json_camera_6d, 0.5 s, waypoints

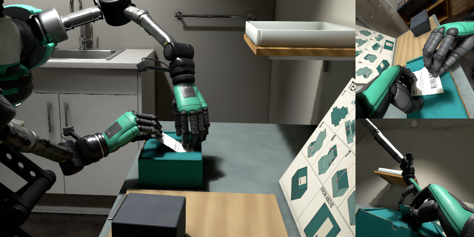R -61 33 1133, 75 21 63, 45 -86 -25, 1, tips 14 38 124, 21 54 125, 4 55 125, -12 51 121, -27 56 109. L 14 48 1163, -4 92 39, -31 -38 87, 49, tips 15 -14 124, 21 -78 125, 4 -79 125, -12 -80 122, -27 -82 109. Base. Camera 1245, 1 -97 -26
{"right": {"position": [-0.061, 0.033, 1.133], "rotation": [-0.486, -0.474, 0.735, 0.450, -0.856, -0.254], "gripper": 0.001, "thumb": [0.014, 0.038, 0.124], "index": [0.021, 0.054, 0.125], "middle": [0.004, 0.055, 0.125], "ring": [-0.012, 0.051, 0.121], "little": [-0.027, 0.056, 0.109]}, "left": {"position": [0.014, 0.048, 1.163], "rotation": [-0.950, 0.087, -0.301, -0.311, -0.383, 0.870], "gripper": 0.049, "thumb": [0.015, -0.014, 0.124], "index": [0.021, -0.078, 0.125], "middle": [0.004, -0.079, 0.125], "ring": [-0.012, -0.080, 0.122], "little": [-0.027, -0.082, 0.109]}, "base": [0.000, 0.000, 0.000]}

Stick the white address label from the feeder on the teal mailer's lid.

{"right": {"position": [-0.097, 0.045, 1.109], "rotation": [-0.487, -0.473, 0.734, 0.449, -0.857, -0.254], "gripper": 0.025, "thumb": [0.016, 0.025, 0.124], "index": [0.021, 0.066, 0.126], "middle": [0.004, 0.066, 0.125], "ring": [-0.012, 0.067, 0.121], "little": [-0.027, 0.067, 0.109]}, "left": {"position": [0.014, 0.051, 1.166], "rotation": [-0.949, 0.087, -0.302, -0.311, -0.391, 0.866], "gripper": 0.052, "thumb": [0.015, -0.014, 0.124], "index": [0.021, -0.081, 0.126], "middle": [0.004, -0.079, 0.126], "ring": [-0.012, -0.080, 0.122], "little": [-0.027, -0.083, 0.109]}, "base": [0.000, 0.000, 0.000]}
